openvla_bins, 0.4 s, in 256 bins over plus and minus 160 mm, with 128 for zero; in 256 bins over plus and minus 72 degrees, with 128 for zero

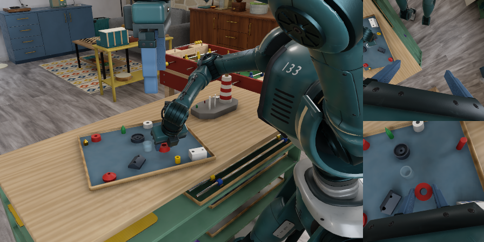R -62 87 1099, -22 52 82, 90 -21 38, 41. L -44 -83 541, 1 89 45, -6 45 -89, 110. Base. Camera 622, -1 -89 -45

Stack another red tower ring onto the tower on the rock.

139 60 113 128 130 128 72 128 128 128 128 128 128 255 128 128 128
